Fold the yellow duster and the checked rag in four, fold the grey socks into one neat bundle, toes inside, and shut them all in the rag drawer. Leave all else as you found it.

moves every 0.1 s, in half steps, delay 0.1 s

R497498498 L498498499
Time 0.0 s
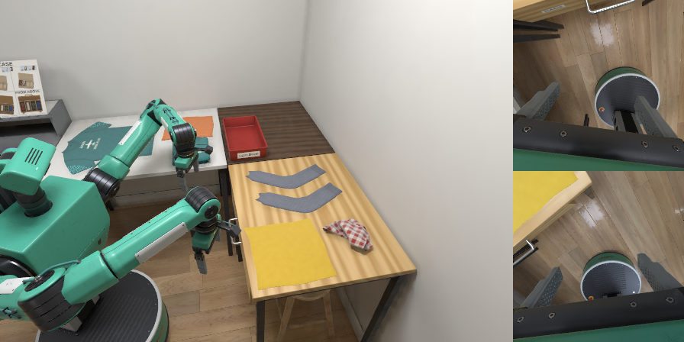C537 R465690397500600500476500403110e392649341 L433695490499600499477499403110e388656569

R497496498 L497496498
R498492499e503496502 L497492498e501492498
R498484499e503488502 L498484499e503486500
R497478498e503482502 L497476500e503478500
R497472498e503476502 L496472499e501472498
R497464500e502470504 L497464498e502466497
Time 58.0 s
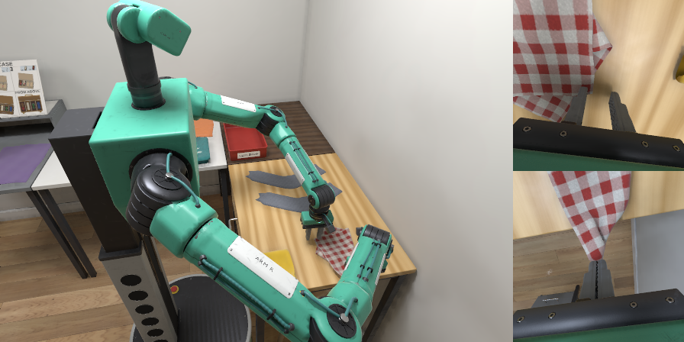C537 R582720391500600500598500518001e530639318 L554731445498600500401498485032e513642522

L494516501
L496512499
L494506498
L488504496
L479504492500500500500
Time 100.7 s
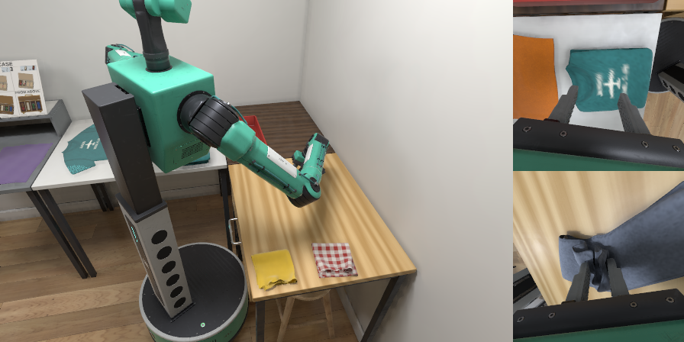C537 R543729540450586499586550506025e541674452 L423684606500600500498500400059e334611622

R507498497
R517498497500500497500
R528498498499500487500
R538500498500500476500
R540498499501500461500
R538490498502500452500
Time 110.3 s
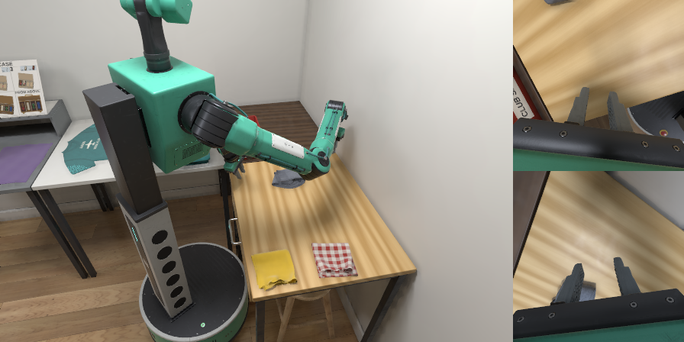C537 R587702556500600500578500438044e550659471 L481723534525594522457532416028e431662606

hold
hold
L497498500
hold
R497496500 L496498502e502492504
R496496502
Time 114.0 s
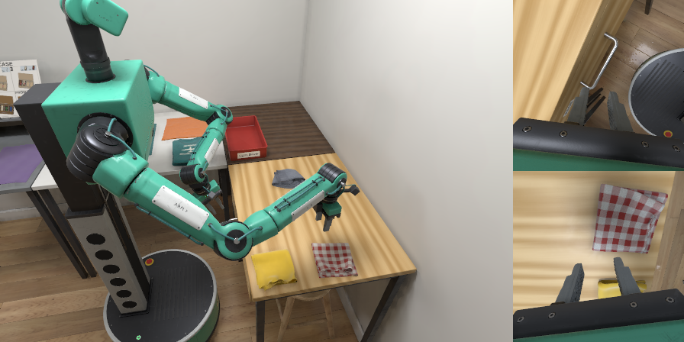C537 R559702439500600500532500405044e482659387 L459724477536593506417535456028e457662564

L509548494515524479500
L512562497516520482500
L514570501513516485500e500512473
L516572502511514488500e499510477
L516568505509514491500
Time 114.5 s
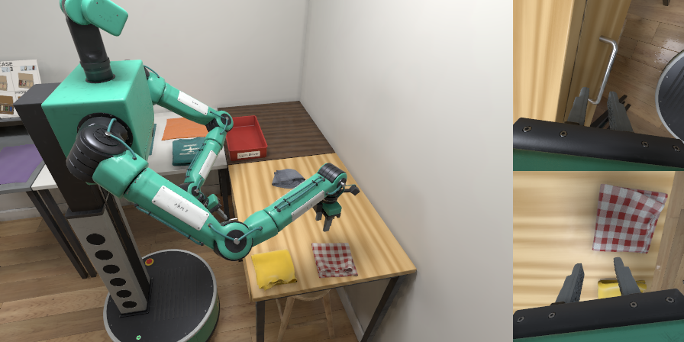C537 R559702438500600500532500405044e482659387 L463742476553584510419554478028e458665554

L512552504506510495500
L506532502505506496500
L502514501502504497500
hold
hold
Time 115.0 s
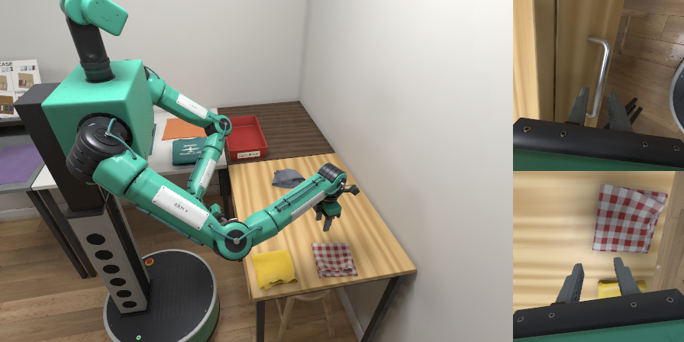C537 R559702438500600500532500405044e482659387 L465750476557582510420558485028e457667552

L497498500
hold
hold
hold
L498498499
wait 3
L502508501
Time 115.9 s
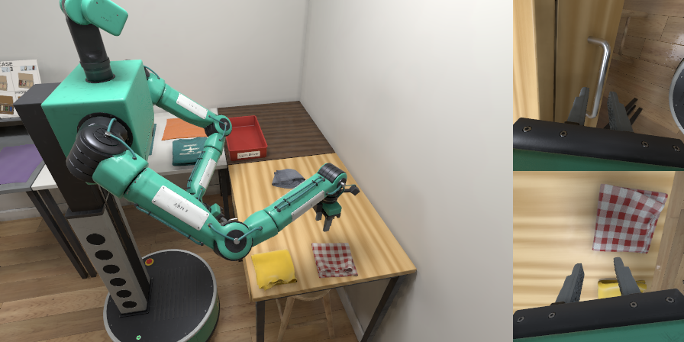C537 R559702438500600500532500405044e482659387 L465750476557582510420558485028e457667552

L508516503
L515524503
L518530506
L518530506e500502493
L516528505
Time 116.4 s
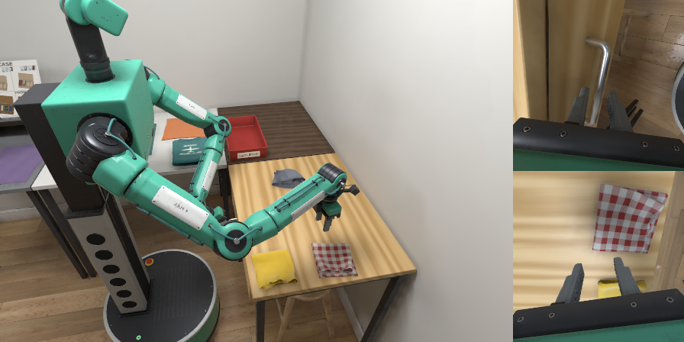C537 R559702438500600500532500405044e482659387 L469756477557582510420558485028e456669551

L510518503
L503508502
hold
hold
L499498502500500500486
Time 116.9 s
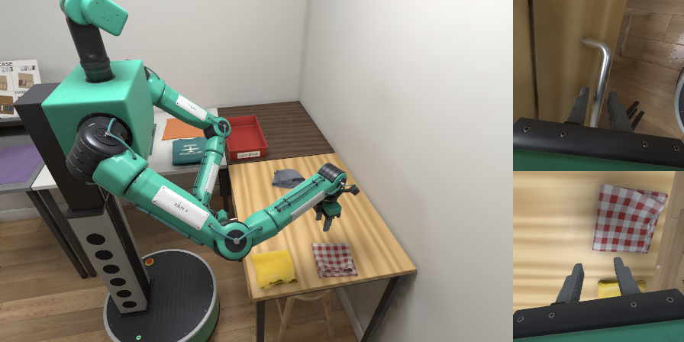C537 R559702438500600500532500405044e482659387 L471760477557582510420558485028e455669550

hold
hold
hold
L497500500500500500486
hold
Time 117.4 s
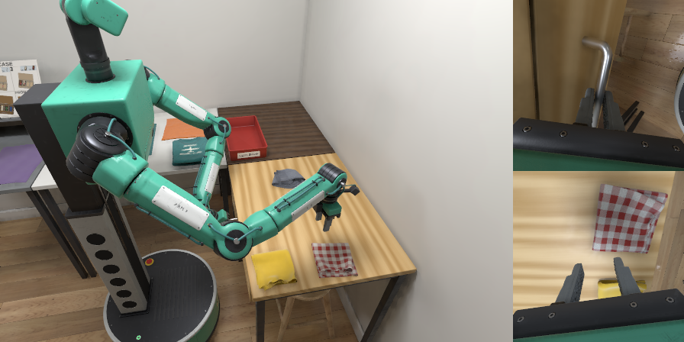C537 R559702438500600500532500405044e482659387 L472760477557582510420558485012e456669550

L497500500
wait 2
L493500500
L484500498
L467500494
L449500492
L432500488
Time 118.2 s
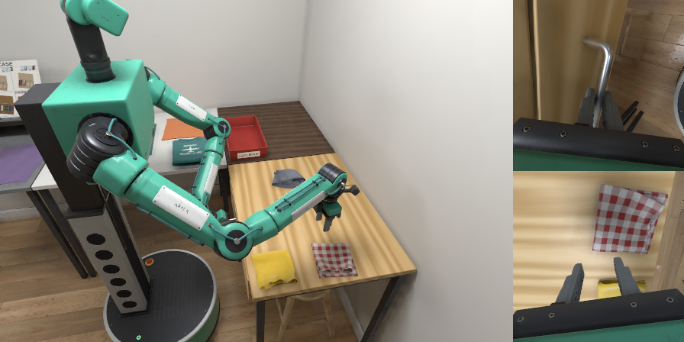C537 R559702438500600500532500405044e482659387 L468760476557581510420558485012e454671550

L419500486
L410500484500502503500
L407500485
L409500486
L409500486
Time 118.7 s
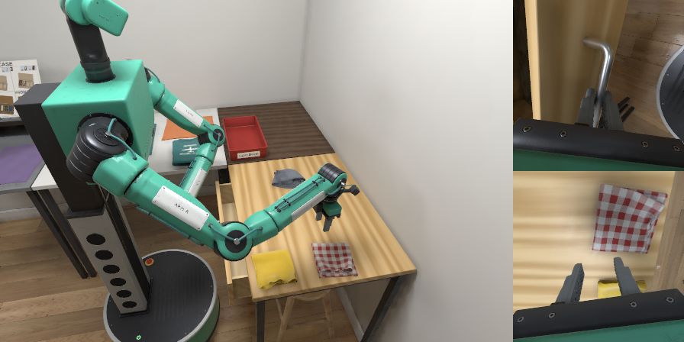C537 R559702438500600500532500405044e482659387 L450760473557581510420558485012e447678547

L409500486
L407500485
L409500486
L409500486
L415500488502500501500
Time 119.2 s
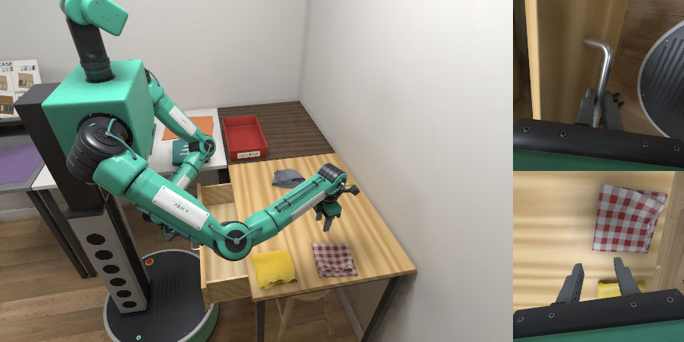C537 R559702438500600500532500405044e482659387 L427759469557581510420558485012e436687542

L425500490
L443500493
L459500495
L474500498499500502500
hold
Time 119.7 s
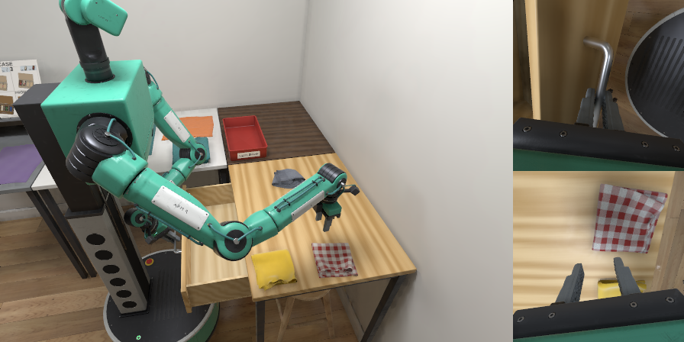C537 R559702438500600500532500405044e482659387 L411759466557581510420558485012e426693537

L492500501
hold
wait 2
L493498503500500500515
L489492502
L482480502500500503515e487506511
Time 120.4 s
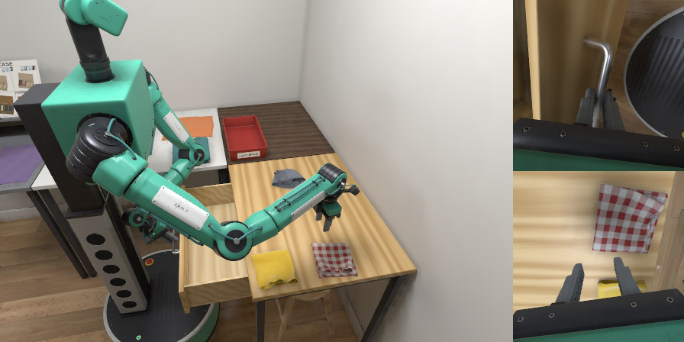C537 R559702438500600500532500405044e482659387 L410759466557581510420558485024e426693537

L478458504498496506500e471512530
L472438512493492513500e451516554
L476416527486482522500e453508575
L487402542481472530500e471496585
R504504501500504500500 L506406556479468532500e489484591
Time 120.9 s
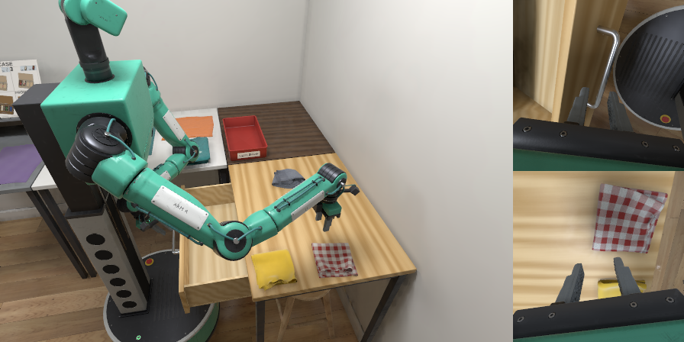C537 R559702438500600500532500405044e482659387 L404740471541591508414542469028e416696552

R512512501500510500500 L526420566482464532500e494474597
R520518502500516500500 L554442576486462527500e498464605
R528524503498520499500 L575462584489462522500e500452609
R530528500498522499500 L585470587490462520500e500444609
R532526501500524497503 L588470586490462520500e499440603
